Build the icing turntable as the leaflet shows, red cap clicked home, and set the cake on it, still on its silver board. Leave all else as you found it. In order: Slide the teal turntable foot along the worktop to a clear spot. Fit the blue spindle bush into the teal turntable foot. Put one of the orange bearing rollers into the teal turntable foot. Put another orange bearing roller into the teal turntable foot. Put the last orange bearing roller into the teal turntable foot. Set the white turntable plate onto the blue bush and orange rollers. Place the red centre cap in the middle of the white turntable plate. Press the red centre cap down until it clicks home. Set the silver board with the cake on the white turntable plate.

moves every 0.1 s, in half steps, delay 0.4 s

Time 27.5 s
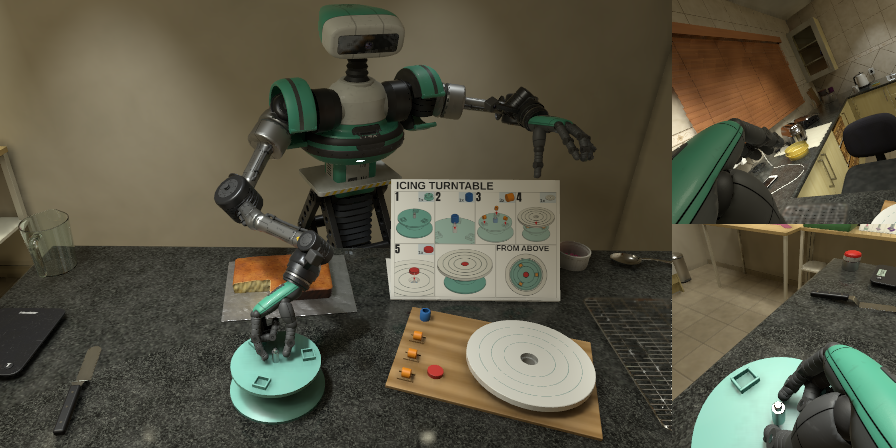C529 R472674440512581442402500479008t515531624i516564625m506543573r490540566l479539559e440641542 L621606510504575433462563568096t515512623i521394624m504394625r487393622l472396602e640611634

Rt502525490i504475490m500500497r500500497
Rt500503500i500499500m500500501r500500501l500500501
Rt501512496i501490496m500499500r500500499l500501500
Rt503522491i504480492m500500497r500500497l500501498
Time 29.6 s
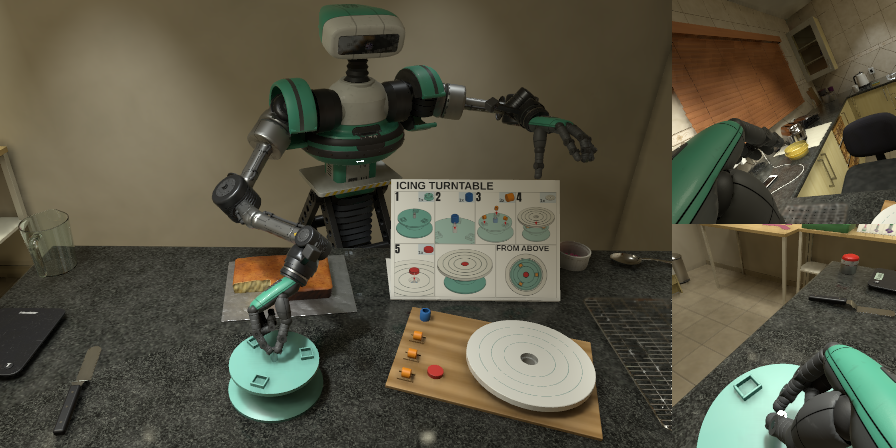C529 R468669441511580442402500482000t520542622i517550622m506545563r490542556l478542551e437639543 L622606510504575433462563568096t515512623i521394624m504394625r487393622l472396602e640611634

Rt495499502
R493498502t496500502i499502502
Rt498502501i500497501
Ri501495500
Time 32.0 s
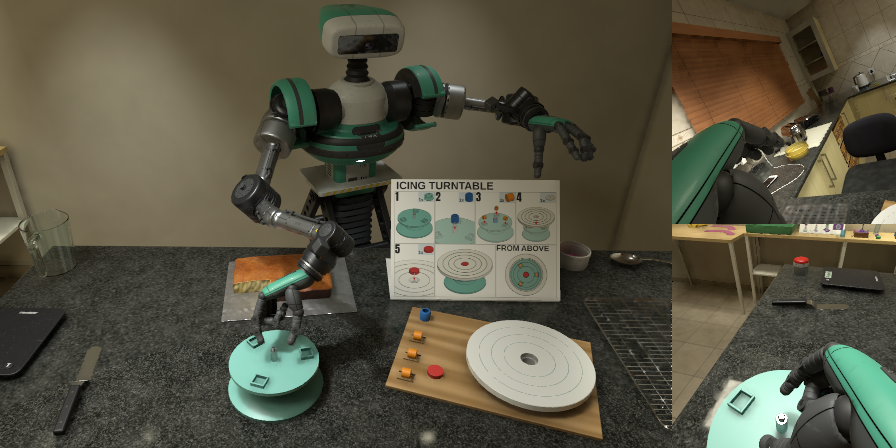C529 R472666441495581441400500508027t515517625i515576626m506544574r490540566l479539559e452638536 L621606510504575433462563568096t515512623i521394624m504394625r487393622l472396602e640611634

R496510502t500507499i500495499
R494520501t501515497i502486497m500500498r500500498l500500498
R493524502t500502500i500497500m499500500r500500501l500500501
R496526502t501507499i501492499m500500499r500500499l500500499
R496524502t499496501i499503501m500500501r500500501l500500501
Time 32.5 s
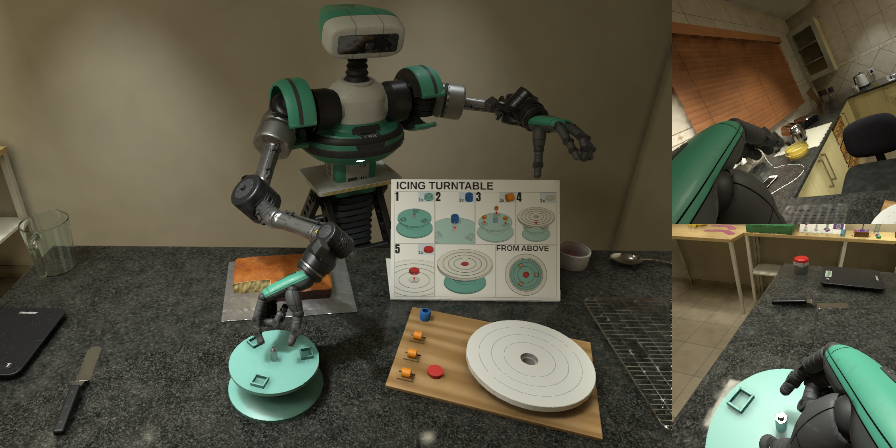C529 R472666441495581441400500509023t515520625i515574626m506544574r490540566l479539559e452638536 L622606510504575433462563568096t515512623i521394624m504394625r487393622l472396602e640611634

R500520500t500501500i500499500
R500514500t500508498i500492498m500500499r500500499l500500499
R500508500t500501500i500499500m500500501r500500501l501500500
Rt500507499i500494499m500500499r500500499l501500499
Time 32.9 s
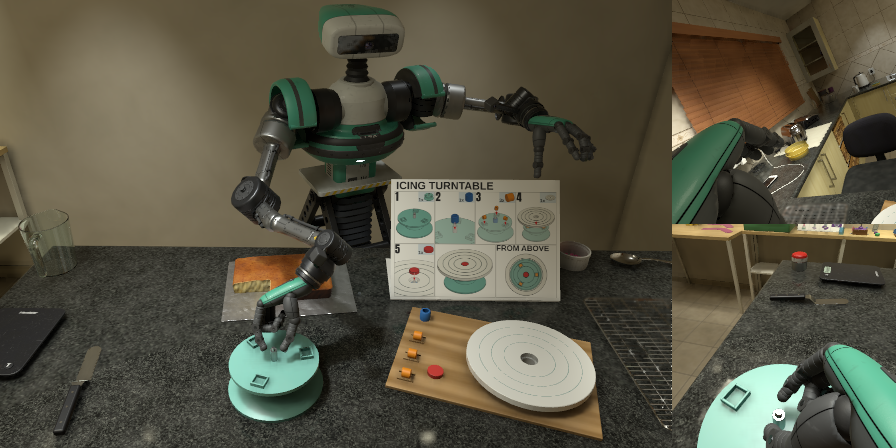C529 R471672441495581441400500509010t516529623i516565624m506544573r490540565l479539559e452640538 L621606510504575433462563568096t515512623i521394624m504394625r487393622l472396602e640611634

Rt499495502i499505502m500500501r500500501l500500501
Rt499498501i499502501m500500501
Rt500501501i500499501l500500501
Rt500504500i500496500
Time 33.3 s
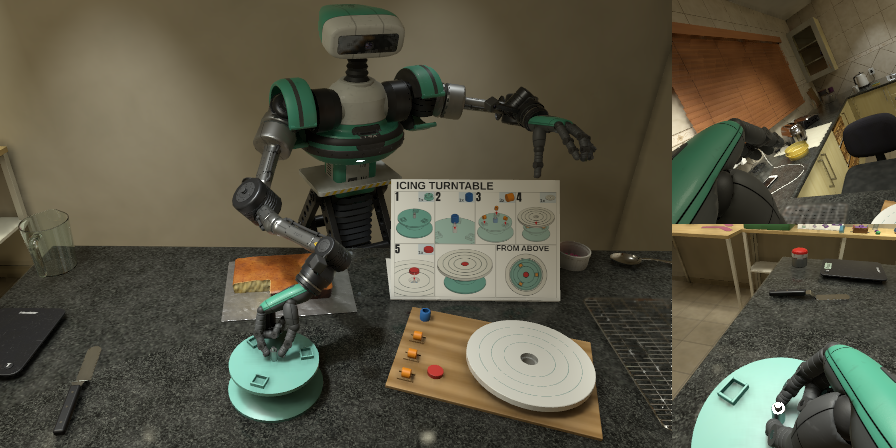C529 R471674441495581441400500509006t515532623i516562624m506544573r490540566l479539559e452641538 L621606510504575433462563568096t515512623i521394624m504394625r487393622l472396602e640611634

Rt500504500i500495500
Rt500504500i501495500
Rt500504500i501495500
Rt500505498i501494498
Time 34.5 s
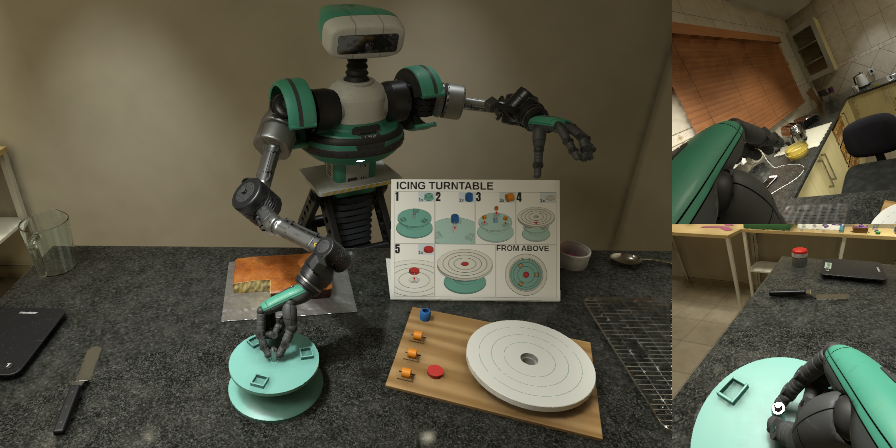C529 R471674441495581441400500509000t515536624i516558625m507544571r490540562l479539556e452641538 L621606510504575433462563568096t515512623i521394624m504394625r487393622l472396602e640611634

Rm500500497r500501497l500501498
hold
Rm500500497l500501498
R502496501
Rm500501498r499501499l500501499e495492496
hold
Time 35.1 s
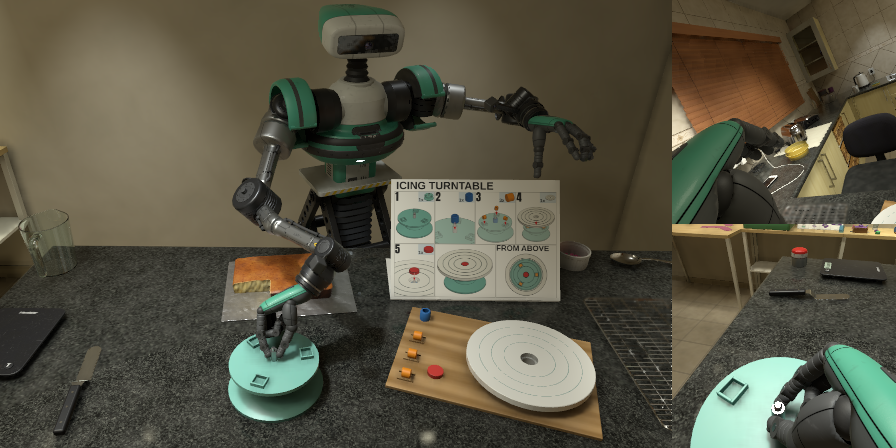C529 R471674441495581441400500509000t515536624i516558625m507544565r490541557l479541552e453641538 L621606510504575433462563568096t515512623i521394624m504394625r487393622l472396602e640611634

hold
Rr500502499
hold
R499496502
R496496502
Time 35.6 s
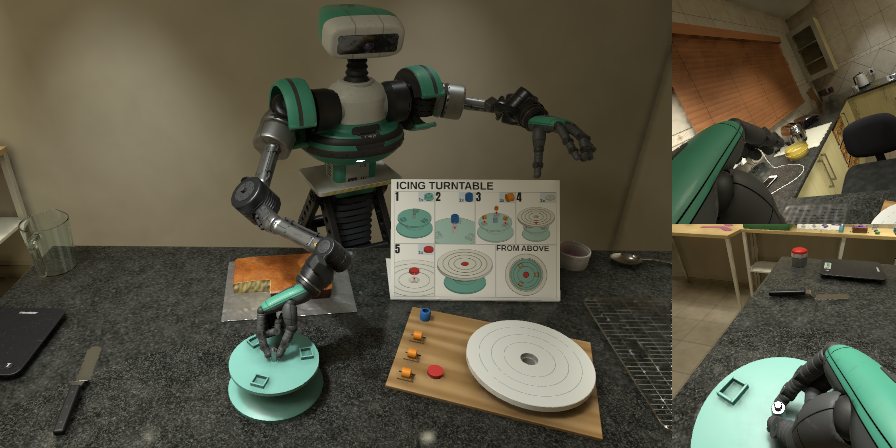C529 R471674441495581441400500509001t515536624i516558625m507545563r490543556l478542551e452640537 L621606510504575433462563568096t515512623i521394624m504394625r487393622l472396602e640611634

R492496504
R485496507
R474498508
R462498511
R449496515i505475487
R440498518i504478489
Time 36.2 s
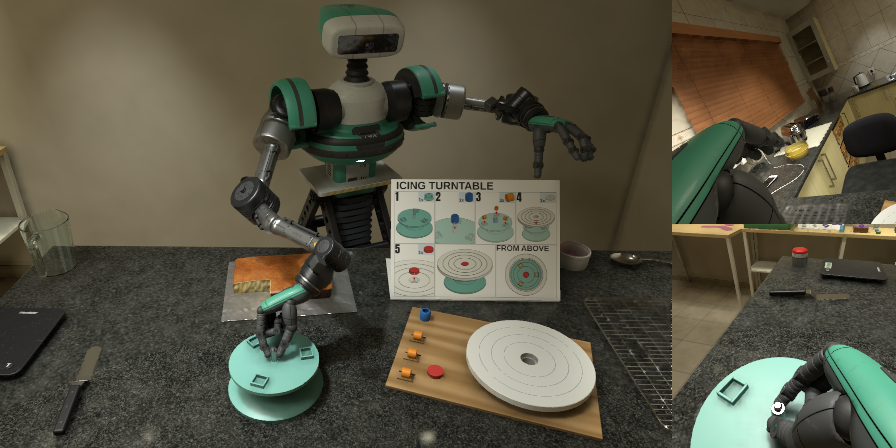C529 R471674441495581441400500508001t515535624i516557625m507545563r490543556l478542551e451640538 L622606510504575433462563568096t515512623i521394624m504394625r487393622l472396602e640611634

R433498517i504481490
R433498517
R433500517
R434500518
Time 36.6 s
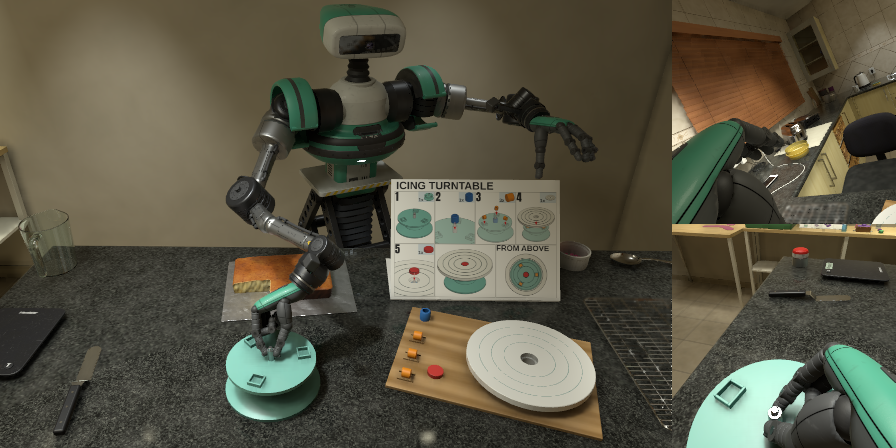C529 R466674442496581441400501507003t516530625i517552624m507545563r490543556l478542551e445641540 L622606510504575433461562568096t515512623i521394624m504394625r487393622l472396602e640611635

R434500518t504536484i504483491
R431500519
R433500520502502501500
R431498519i503484492
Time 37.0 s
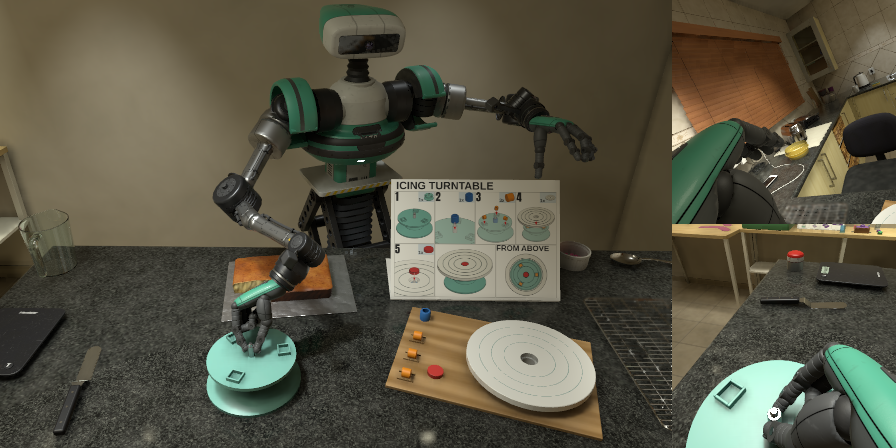C529 R456674445496581441400501507004t516530625i517552623m507545563r490543556l478542551e436640544 L622606510504575433461563568096t515512623i521394624m504394625r487393622l472396602e640611634

R433500517
R434500518e457478521
R434498518
R434498518
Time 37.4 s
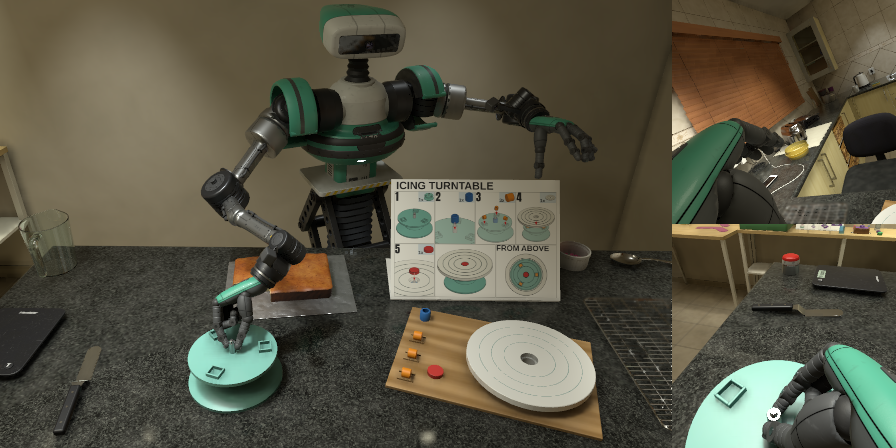C529 R445674448496581441400501507004t517529625i517552623m507545563r490543556l478542551e428639548 L622606510504575433461563568096t515512623i521394624m504394625r487393622l472396602e640611634

R433498517
R433500517
R434500518
R437500518
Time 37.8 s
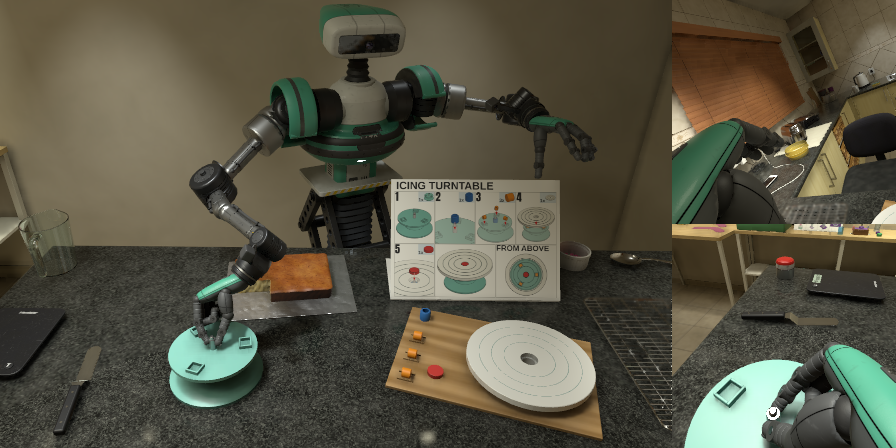C529 R435674451496581441400501507003t517530625i518552623m507545563r490543556l478542551e420635552 L622606510504575433462563568096t515512623i521394624m504394625r487393622l472396602e640611634

R444500516
R453500513
R467500511
hold
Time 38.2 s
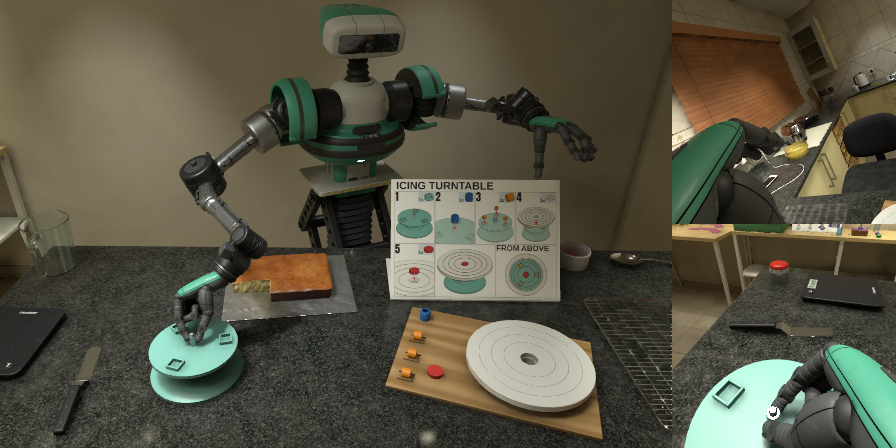C529 R425674453496580441400501507003t517530625i518552624m507545563r490543556l478542551e414630556 L622606510504575433461563568096t515512623i521394624m504394625r487393622l472396602e640611634

hold
hold
R489500504502502501500t503536483
Rt503535484
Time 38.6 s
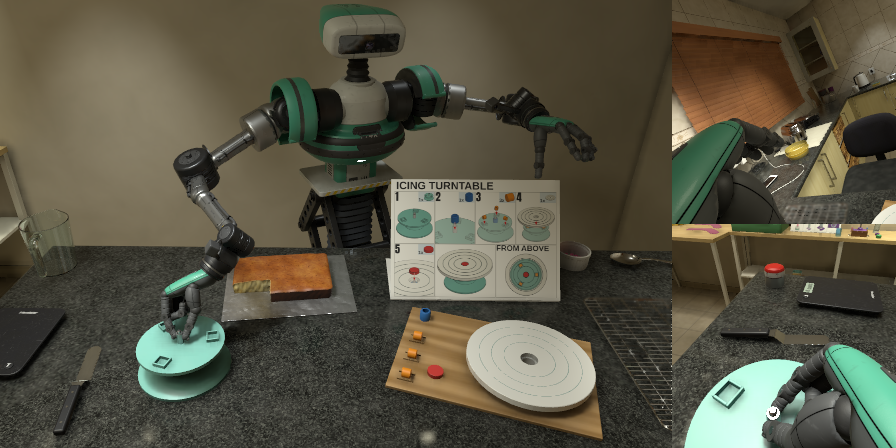C529 R420674454496580441400501507003t517530625i518552624m507545563r490543556l478542551e411628558 L622606510504575433461563568096t515512623i521394624m504394625r487393622l472396602e640611634

hold
R499500502500500500500
Rt504536483i502481491
hold
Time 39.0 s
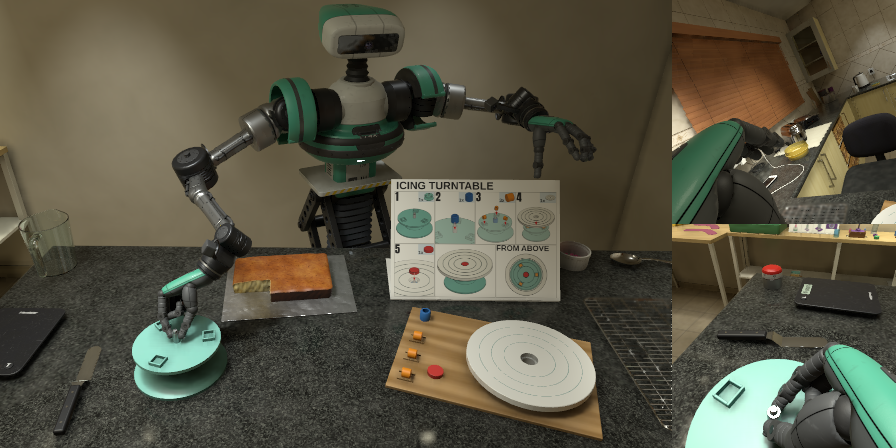C529 R419674455495581441400500508003t517531625i518554624m507545563r490543556l478542551e411628558 L622606510504575433462563568096t515512623i521394624m504394625r487393622l472396602e640611634

hold
hold
R499500502500500500500
hold
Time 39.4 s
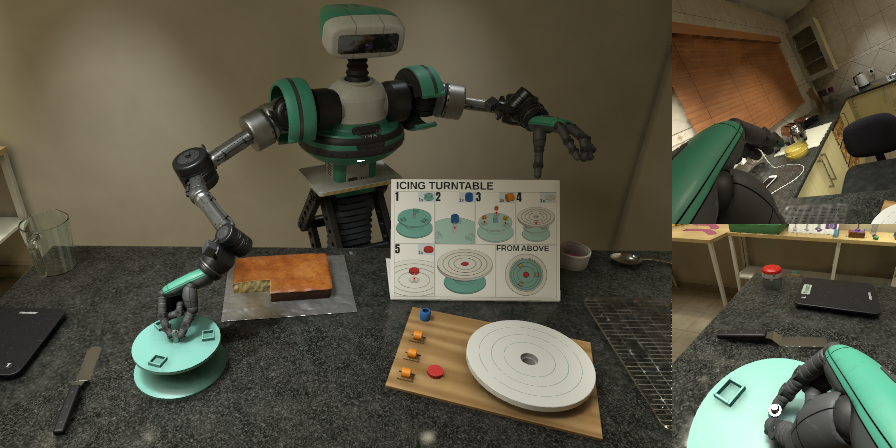C529 R419674455496581441400500508002t516533624i516555624m507545563r490543556l478542551e411628558 L621606510504575433462563568096t515512623i521394624m504394625r487393622l472396602e640611634

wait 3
Rt503520493i502488495
Rt500502500i500499500
Rt500499500i500501500
R500500500t500499500i500501500
Rt500499499i500502500
Rt500499499i499503500
R500498500t500493499i499509500m500500502r500499502l500499501
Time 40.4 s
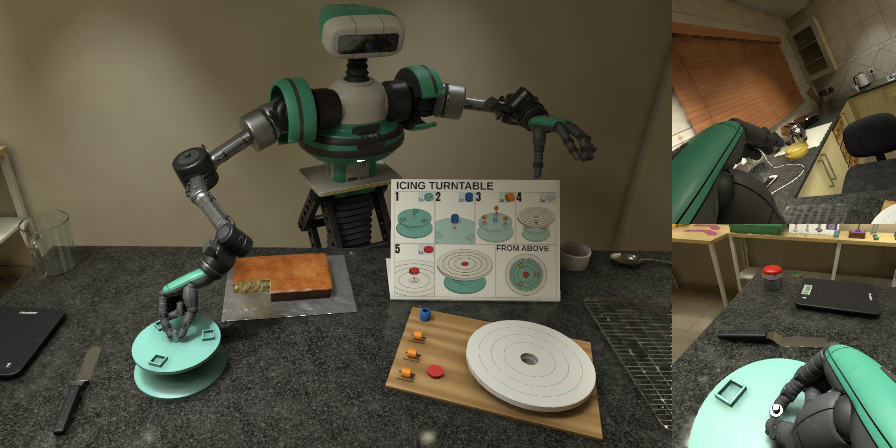C529 R419674455495581441400500508004t515532625i516557625m507545563r490543556l478542551e411628558 L622606510504575433462563568096t515512623i521394624m504394625r487393622l472396602e640611634

Rt500492500i499510500m500499507r500498506l501498505
Ri500509501m500499505r500499504l500499504
Rt500498501m500497505r500497504l500499502
R499496502m500498504r500498504l501498503
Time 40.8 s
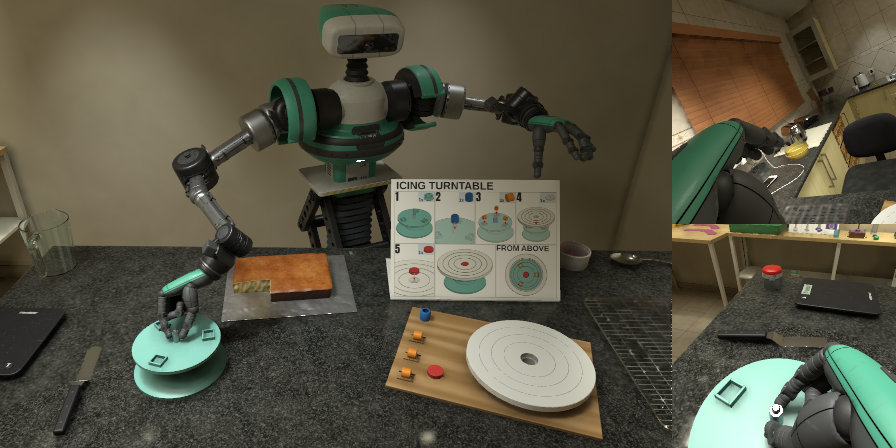C529 R419674455495581441400500508007t515530624i516560625m507545563r490543556l478542551e411628558 L621606510504575433462563568096t515512623i521394624m504394625r487393622l472396602e640611634

R493488502m499500505
R495476504502498501500t500496500i500504500
R502460504502492501500t500491500i500509500r500500502l500500501
R520452507500486500500m500501501l500501501
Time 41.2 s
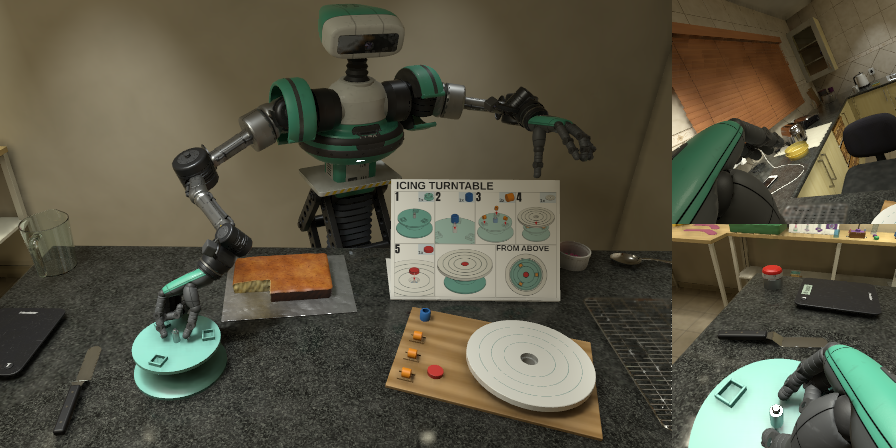C529 R419673455496581441400500508018t515523624i515570626m507542569r490540561l478540555e411628558 L621606510504575433462563568096t515512623i521394624m504394625r487393622l472396602e640611634

R542458514500480500500r500501501
R567474520500474500500r500501501l500501501
R588488525500468500500l500500501
R601498528500464500500
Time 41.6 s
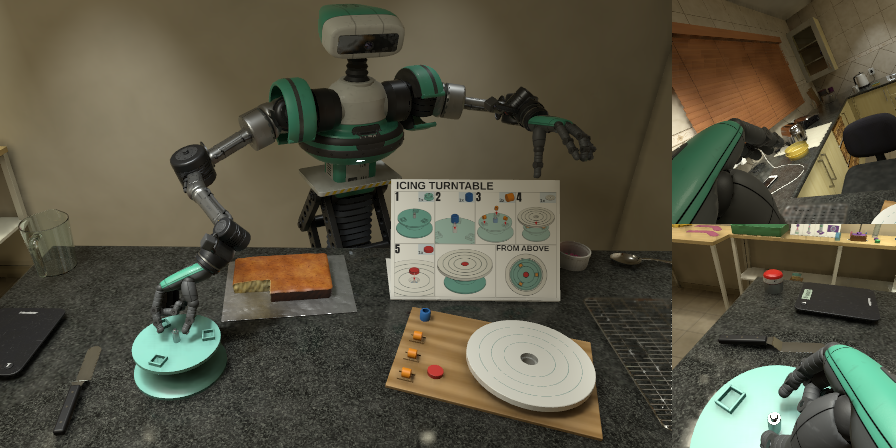C529 R419668455497581441400500505027t515518625i516576626m506543573r490539565l479538558e408623559 L621606510504575433462563568096t515512623i521394624m504394625r487393622l472396602e640611634

R607502530501462498500
R607502530501460498500
R607502530501460498500
R607504530500462497500e505512496
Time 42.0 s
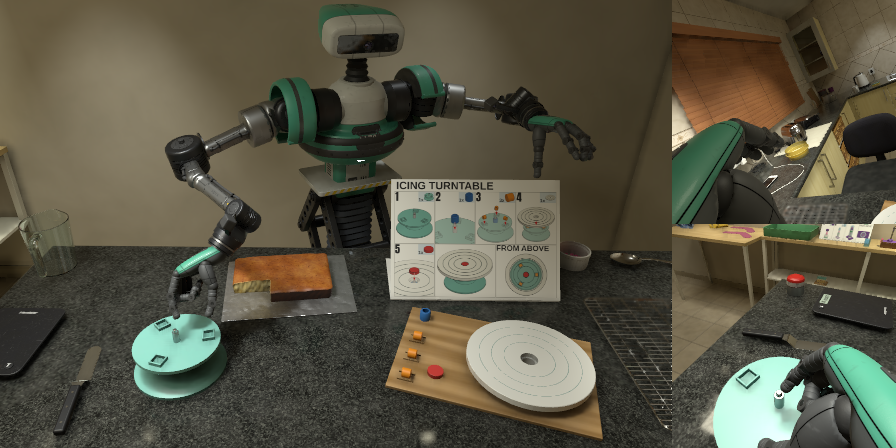C529 R437663460510581442402499482032t515514625i515579626m506544574r490540566l478539559e406620561 L621606510504575433462563568096t515512623i521394624m504394625r487393622l472396602e640611634

R607504530500462497500
R609502528498462499500
R609502528500462500500
R609504528500462500500
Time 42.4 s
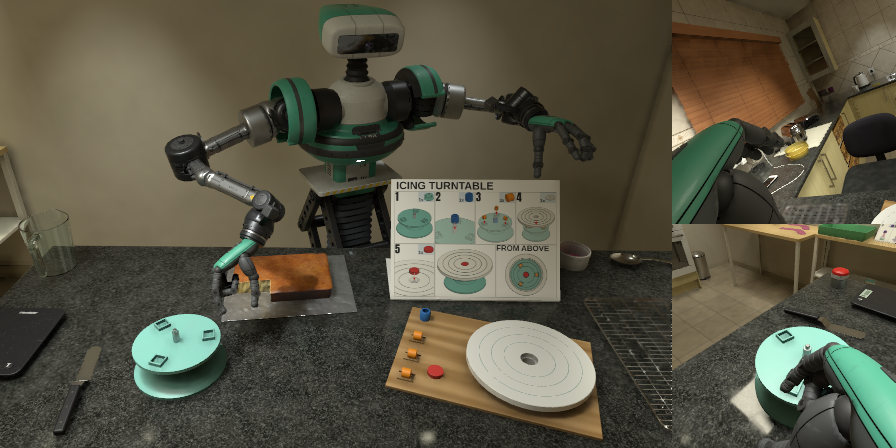C529 R456663466524581446409500459032t515514625i515579626m506544574r490540566l478539559e407622561 L621606510504575433462563568096t515512623i521394624m504394625r487393622l472396602e640611634

R609510528501462498500
R609512528500462497500e532536484
R609516528498464499500e535536483
R607518527498464499500
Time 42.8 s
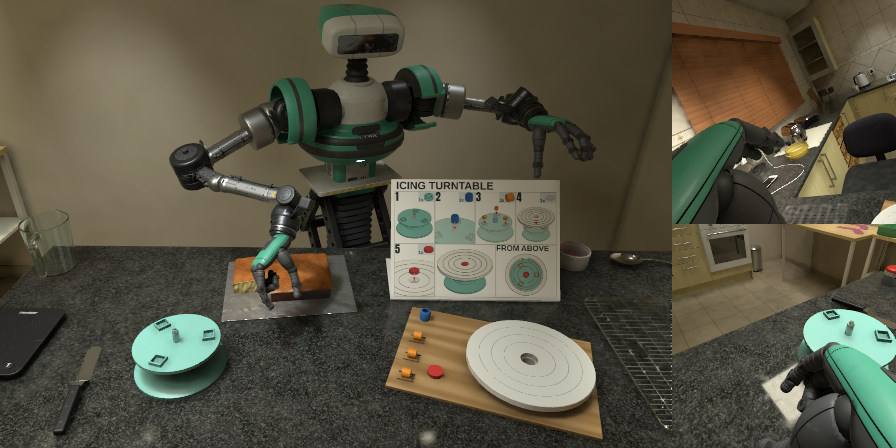C529 R479664472537581454422500437032t515514625i515579626m506544574r490540566l478539559e411629559 L621606510504575433462563568096t515512623i521394624m504394625r487393622l472396602e640611634

R609520528501464498500
R609518528501462498500
R609518528498464499500
R607518527498464499500e551530481
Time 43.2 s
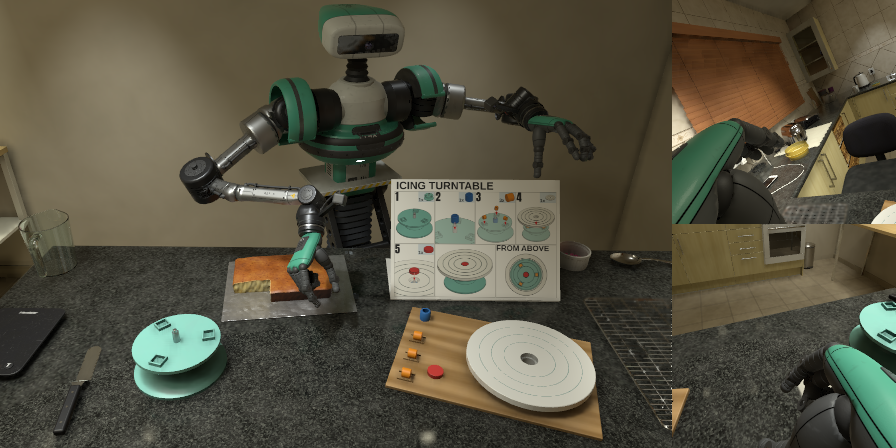C529 R501667478548580465441499419032t515514625i515579626m506544574r490540566l478539559e419637555 L621606510504574433462563568096t515512623i521394624m504394625r487393622l472396602e640611634

R609520528501464498500e555524479
R607520527501464498500e557522480
R603520526501466498500e557520483
R588524523498470499500
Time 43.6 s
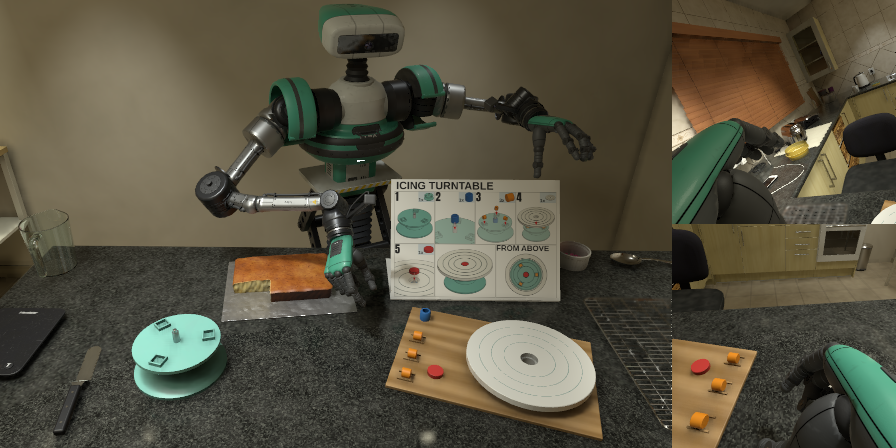C529 R524671484555580478463500407032t515514625i515579626m506544574r490540566l478539559e430645552 L621606510504575433462563568096t515512623i521394624m504394625r487393622l472396602e640611634

R564528515498476499500
R539530511500484500500
R516524505501492498500
R503516502
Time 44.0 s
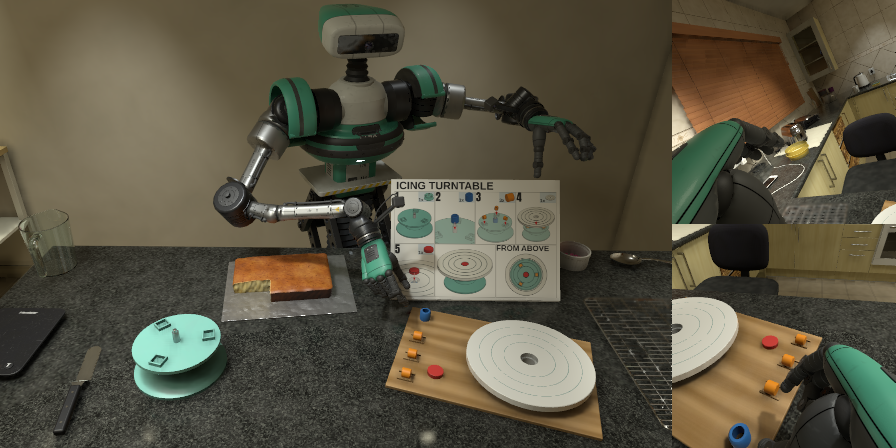C529 R545675490559580493487500401032t515514625i515579626m506544574r490540566l478539559e441649548 L621606510504575433462563568096t515512623i521394624m504394625r487393622l472396602e640611634

hold
hold
hold
hold
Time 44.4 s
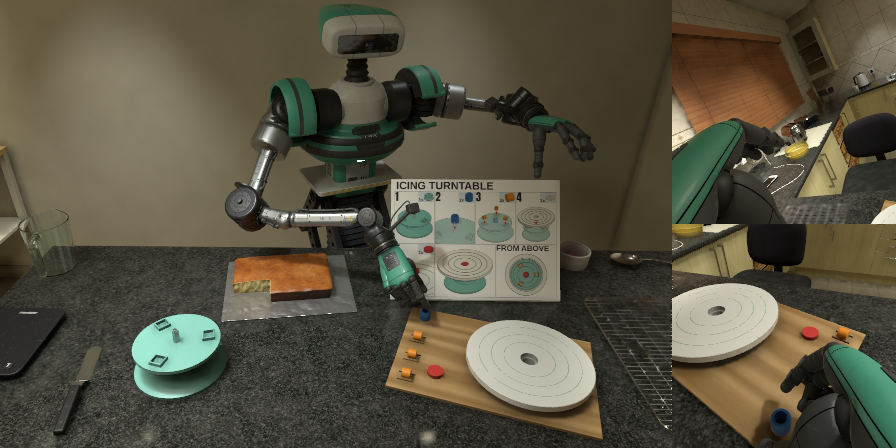C529 R553681492560580499498500400032t515514625i516579626m506544574r490540566l478539559e444651548 L621606510504575433462563568096t515512623i521394624m504394625r487393622l472396602e640611634

hold
R498500499
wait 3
R500506497t500505500i500495500
R500512493
R503518490t500506500i500495500
R503522490499500502500t500502499i500497499
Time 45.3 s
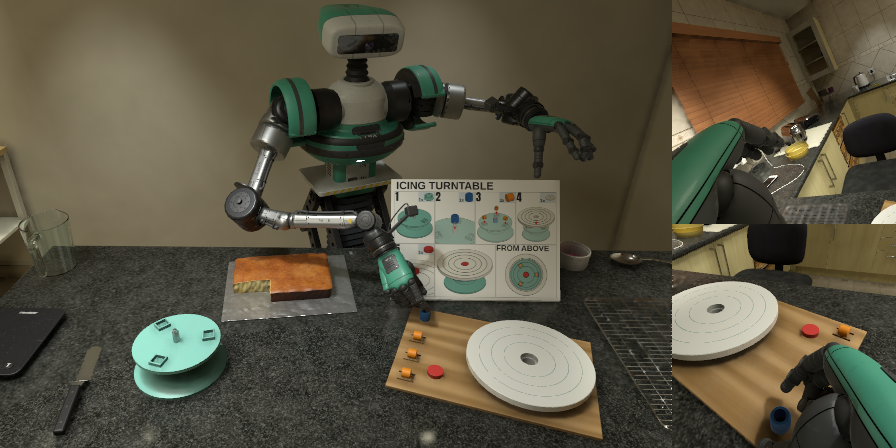C529 R553681492560580498497500400032t515514625i516579626m506544574r490540566l478539559e444651548 L621606510504575433462563568096t515512623i521394624m504394625r487393622l472396602e640611634

R502524494t500508498i500491498m500500499r500500499l501501499
R500524497t499504500i499496500m500500501r499500500l501500500
R500520500i499498501m500500501r500500501
R500514500t500498501i500502501m500500501r500500501l500500501
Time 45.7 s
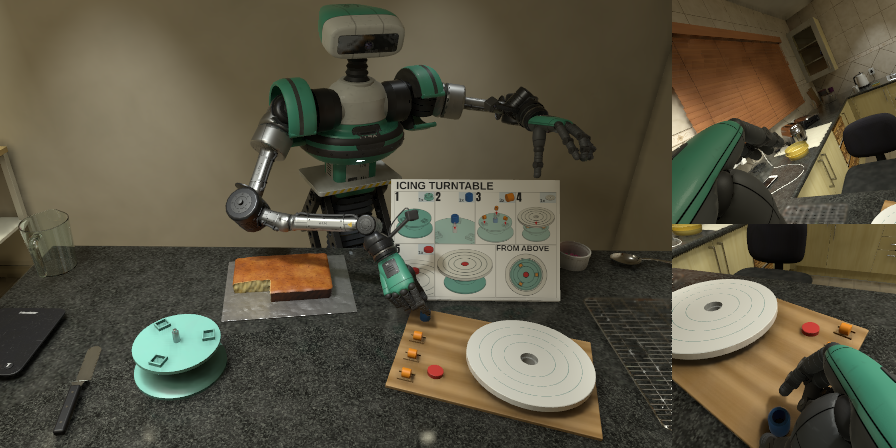C529 R553685490560580498497500400023t515520625i516573625m506544574r490540566l478539559e445652549 L621606510504575433462563568096t515512623i521394624m504394625r487393622l472396602e640611634

R500506500t501506499i501494499m500500499r500500499l500500499
Rt500502500i500498500m500501500r500500499l500500501
Rt500504499i500495499m500500499l500500499
Rt499500500i499500500m500500501l500500501
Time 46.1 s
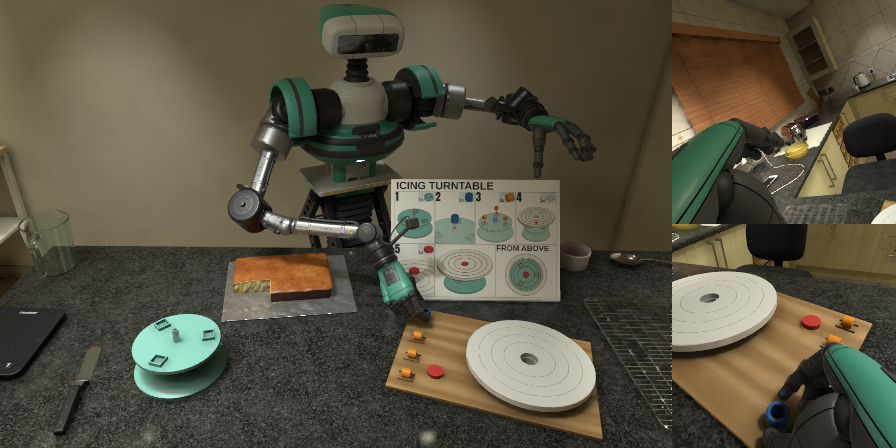C529 R553689490560580498497500400018t515524624i515570626m506543574r490540566l479539559e446653550 L621606510504574433462563568096t515512623i521394624m504394625r487393622l472396602e640611634

Rt500503500i500496500
hold
Rt500503500i500496500
Rt500503499i500496499
Rt501511497i501489497m500500497r500500498l501500498
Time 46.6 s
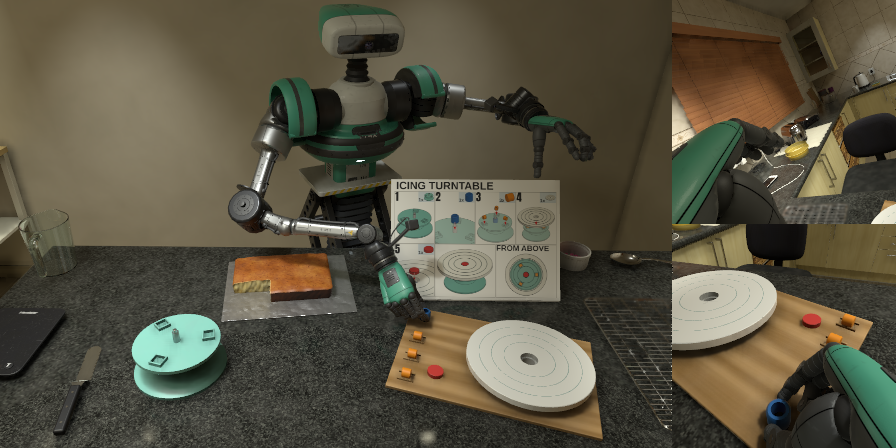C529 R553689490560580498497500400012t515527624i515566625m506543574r490540566l478539560e446653550 L621606510504575433462563568096t515512623i521394624m504394625r487393622l472396602e640611634

Rt502518495i503483494r500500497
Rt502519494i503482493m500500497r500500497l501500497
Rt502519494i503481493m500500497r500500497l501500497
Rt502520494i503482494m500500497r500500497
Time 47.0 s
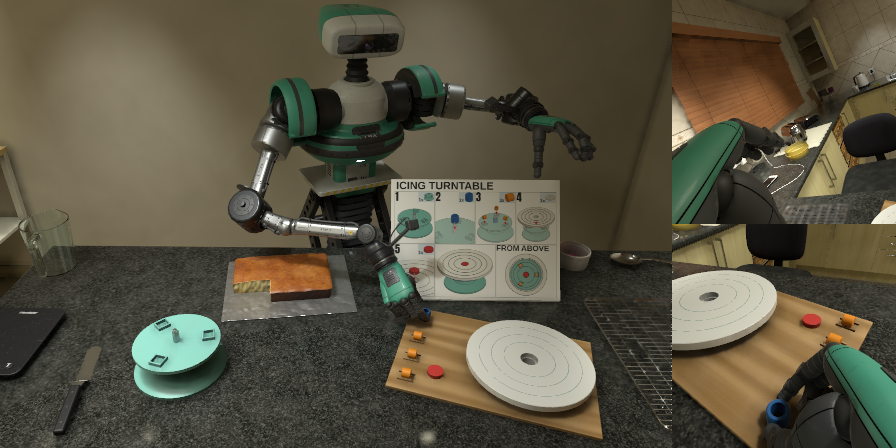C529 R553689490560580498497500400010t515529624i515564625m506544574r490540565l479539560e446653550 L621606510504575433462563568096t515512623i521394624m504394625r487393622l472396602e640611634

Rm500500497r500500497l500500498
Rm500500497r500500497l500500498
hold
Rm500500497r500501498l500501498
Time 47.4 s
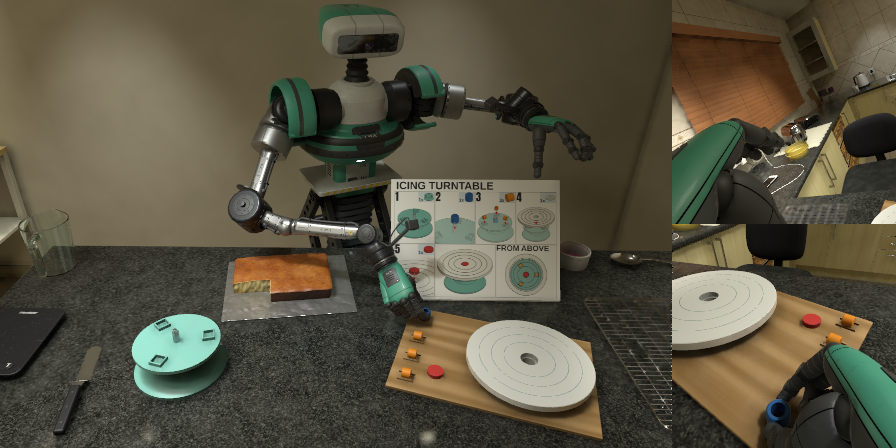C529 R553689490560580498497500400009t515529624i515563625m506544570r490540561l479539556e446653550 L621606510504575433462563568096t515512623i521394624m504394625r487393622l472396602e640611634

R500494500
R500486500i502481493m500500497r500501498l500501498
R497472500500504500500
R493456500500508500500e494486491
R476448495500512500500m500501499r499502499l500501499
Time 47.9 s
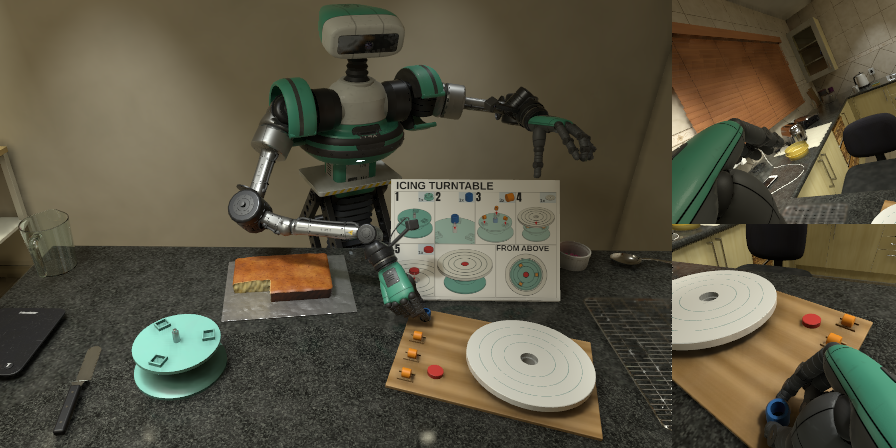C529 R553689490560580498497500400008t515530624i516563625m506544566r490540558l479540553e446653550 L621606510504575433462563568096t515512623i521394624m504394625r487393622l472396602e640611634

R456448490500518500500
R430458483500526500500
R409468478500530500500
R396476476500532500500e439478515
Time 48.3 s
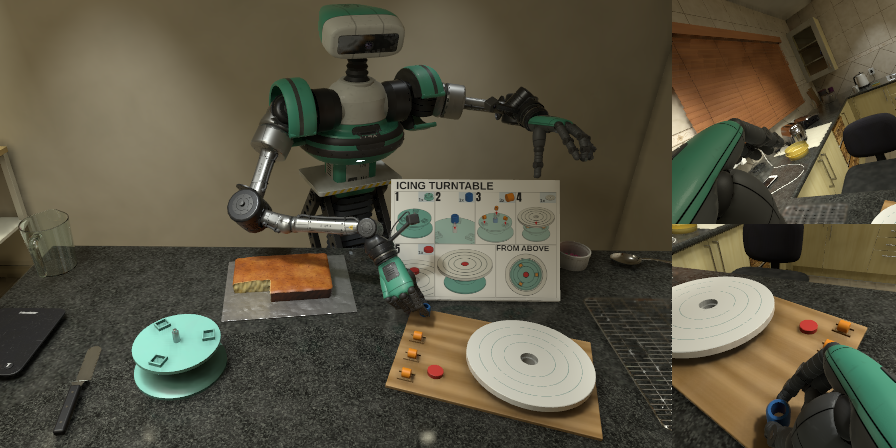C529 R552682490560580496494499400008t515530624i515563625m506544563r490541557l478540552e444651548 L621606510504575433462563568096t515512623i521394624m504394625r487393622l472396602e640611634

R392478475500534500500e439472515
R393478473500536500500e444470516
R393478473500536500500e448468516
R393478473502534501500
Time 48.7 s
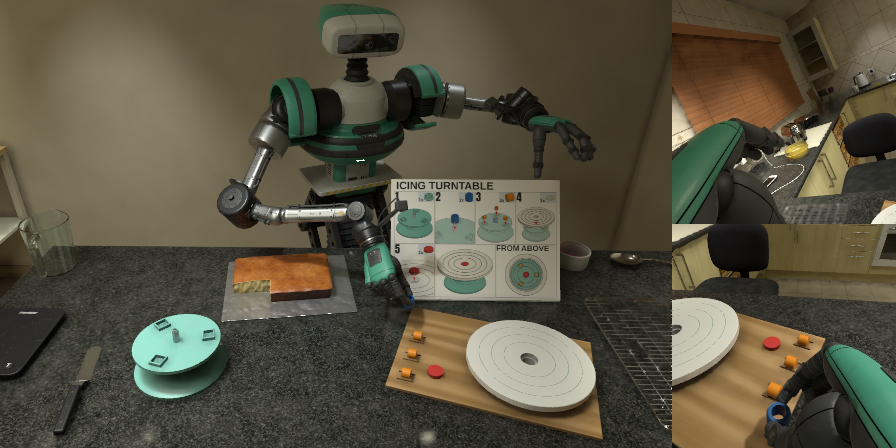C529 R534674485558580483473500404009t515530624i515563625m507545563r490543556l478541551e434648551 L621606510504575433462563568096t515512623i521394624m504394625r487393622l472396602e640611634

R393478473502534501500
R393478473500534500500
R393480473500534500500
R391480472499536502500e460456513
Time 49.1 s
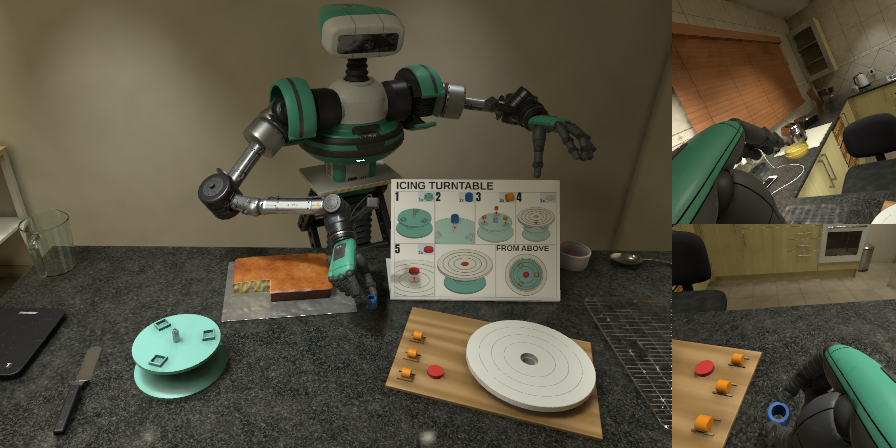C529 R515670480553580471453500412009t515530624i515563625m507545563r490543556l478541551e423641554 L621606510504574433462563568096t515512623i521394624m504394625r487393622l472396602e640611634

R393482473499536502500
R393486473502534501500
R391488472502534501500
R391488472500534500500
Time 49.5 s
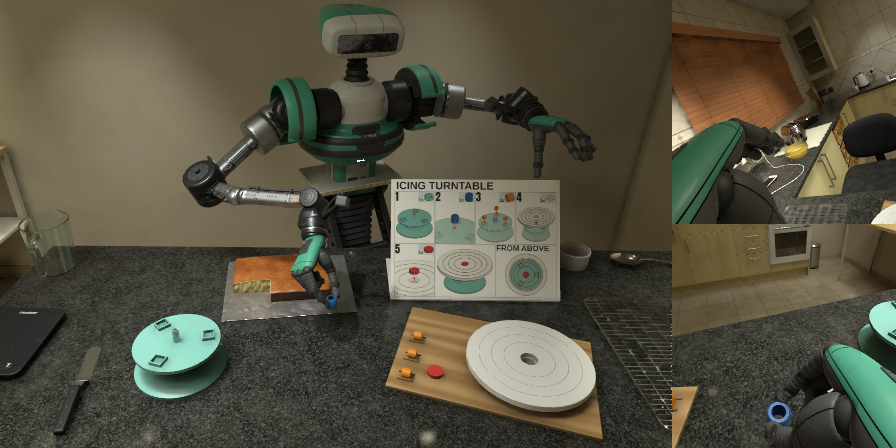C529 R493666474545580460433500425009t515530624i515563625m507545563r490543556l478541551e414633557 L621606510504574433462563568096t515512623i521394624m504394625r487393622l472396602e640611634

R391490472499534502500
R391490472500534500500
R391490472500534500500
R391490472500534500500e489468504
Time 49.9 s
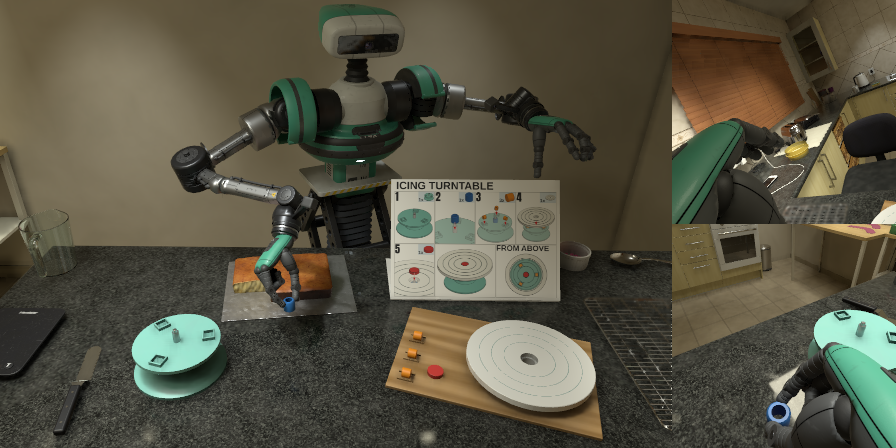C529 R470663468534580450417500444009t515530624i515563625m507545563r490543556l478541551e408624560 L621606510504574433462563568096t515512623i521394624m504394625r487393622l472396602e640611634

R393490470500534503500e496478499
R394492472500534503500e501496498
R400494474500532500500e504510498
R417504478500528500500t501519494e506516495
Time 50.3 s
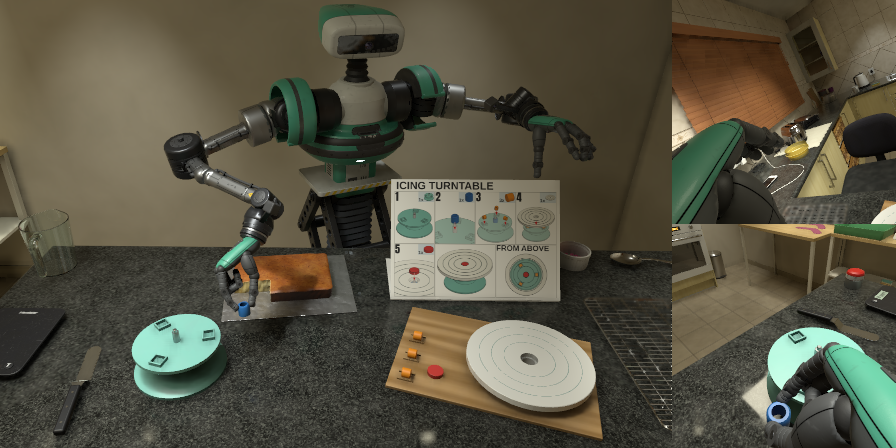C529 R448661462522580444407501464009t515530624i515563625m507545563r490543556l478541551e405617562 L621606510504574433462563568096t515512623i521394624m504394625r487393622l472396602e640611634

R439514485499522502500
R466516489499514502500
R485518497
R496510499500504500500
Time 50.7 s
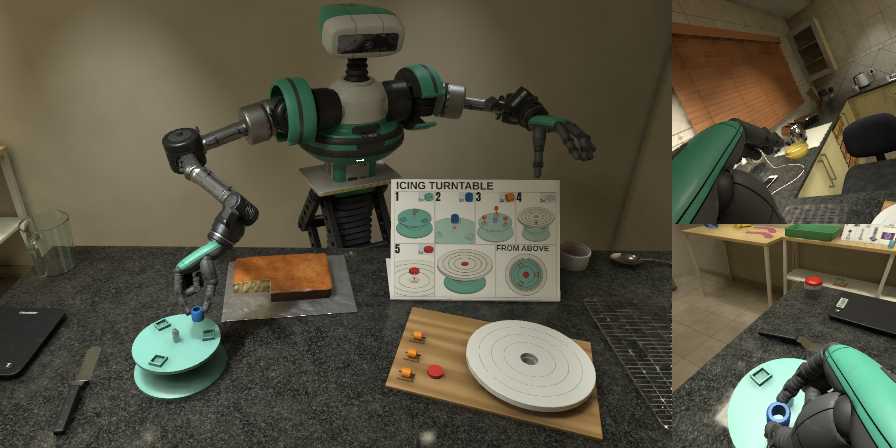C529 R426660456509580440401501486009t515530624i515563625m507545563r490543556l478541551e405617562 L621606510504574433462563568096t515512623i521394624m504394625r487393622l472396602e640611634

hold
R502500501
hold
hold
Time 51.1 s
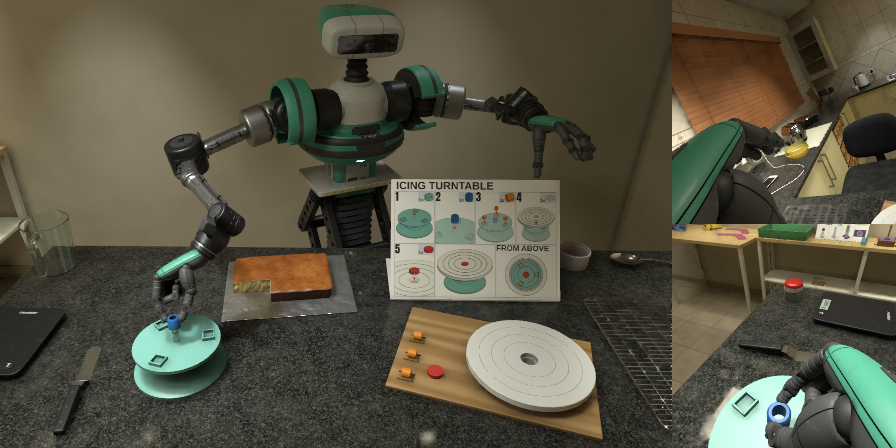C529 R419663454503580440400500495009t514530624i515563625m507545563r490543556l478541551e406620561 L621606510504575433462563568096t515512623i521394624m504394625r487393622l472396602e640611634

R500500500502500501500
R501500498504500501500
R501502498507500500500
R501506498510500500500
R500512500
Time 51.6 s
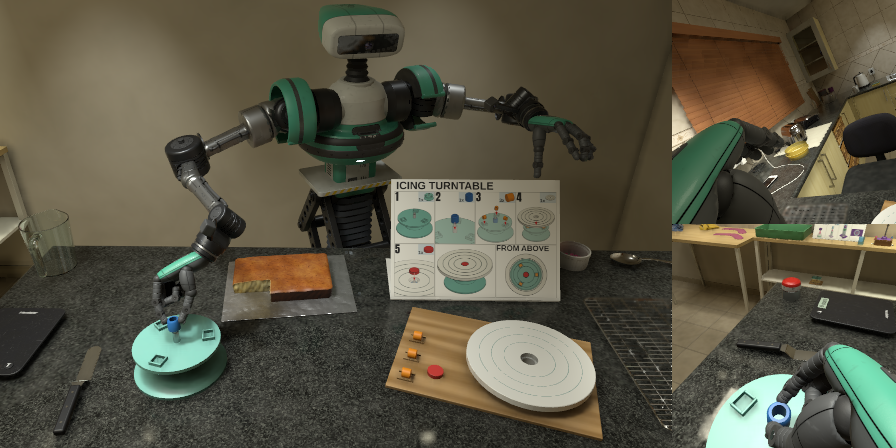C529 R420664454503580440400500496009t514530624i515563625m507545563r490543556l478541551e407621560 L621606510504575433462563568096t515512623i521394624m504394625r487393622l472396602e640611634

R500518500
R499520502
R499520502
R500520500
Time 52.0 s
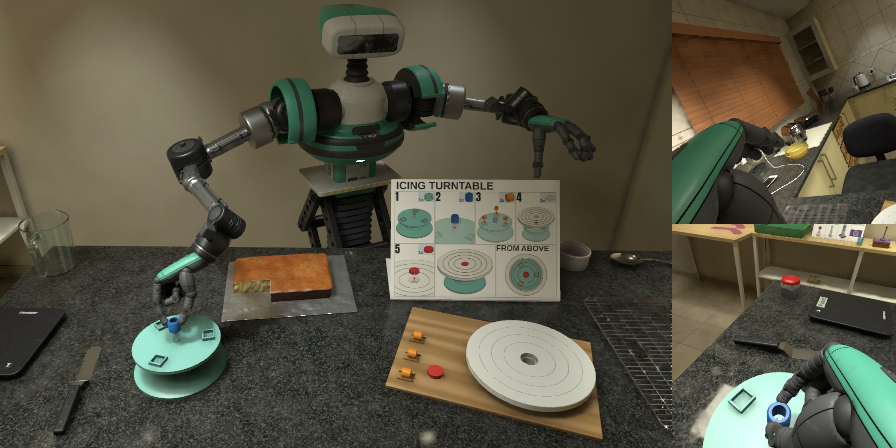C529 R420665454503583445400500496009t514530624i515563625m507545563r490543556l478541551e408623559 L621606510504575433462563568096t515512623i521394624m504394625r487393622l472396602e640611634

R500520500
R500518500
R500514500
hold
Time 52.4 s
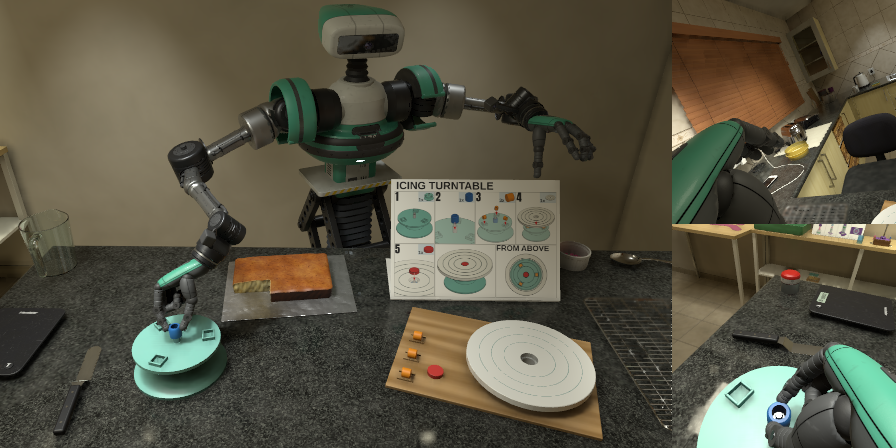C529 R420669454503583444400500496009t514530624i515563625m507545563r490543556l478541551e409624559 L621606510504574433462563568096t515512623i521394624m504394625r487393622l472396602e640611634

hold
hold
hold
Rt501510497i501490497
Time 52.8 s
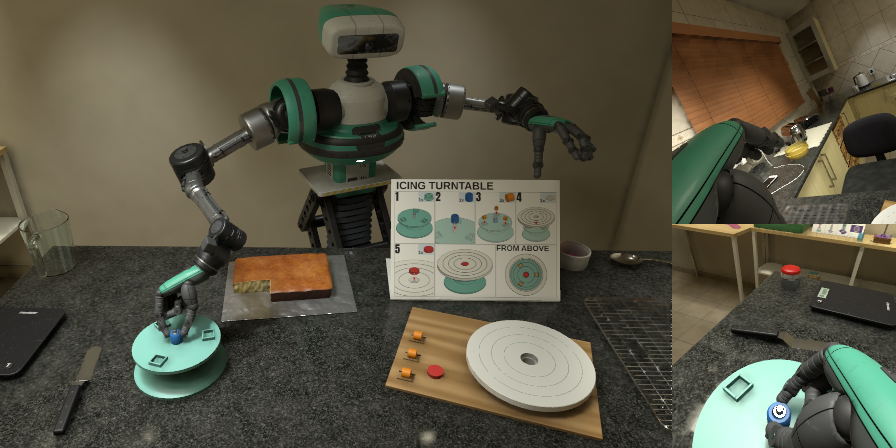C529 R420672454502583444400500496009t514530624i515563625m507545563r490543556l478541551e409626559 L621606510504574433462563568096t515512623i521394624m504394625r487393622l472396602e640611634

Rt500499500i500499500
Ri500501500
Rt500499500i500501500
Rt500498500i500502500
Rt500498500i500502500
Rt500494500i500507500m500499504r500500503l500500502
Ri500506500m500498507r500499504l500499503
Rt501496500i500504500m500498507r500498507l501498506
Rm500500506
R500494500500498500500m500501504r500500503l500500503
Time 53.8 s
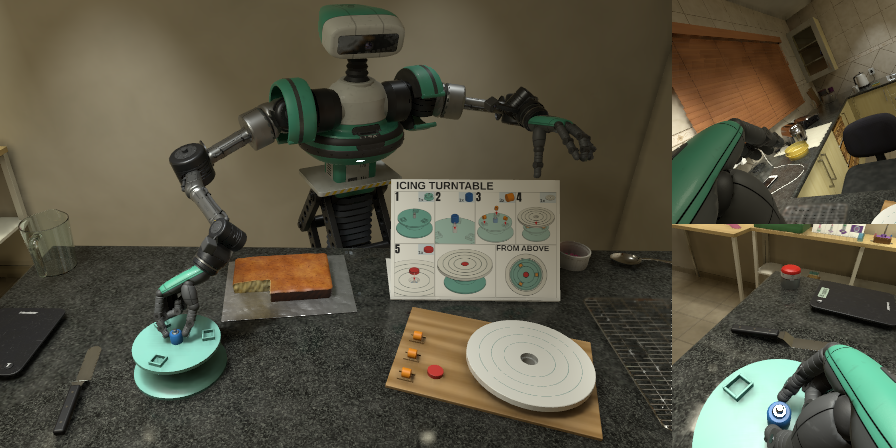C529 R420672454502583445400500496014t514526624i515567625m507545563r490543556l478541551e409626559 L621606510504575433462563568096t515512623i521394624m504394625r487393622l472396602e640611634

R500486500502496501500m500501503r500500502l500500502
R502470501504492501500t500496500i500503500r500500502
R506456502506486502500
R520452503509478504500t500497500m500500501r500500502l501500501
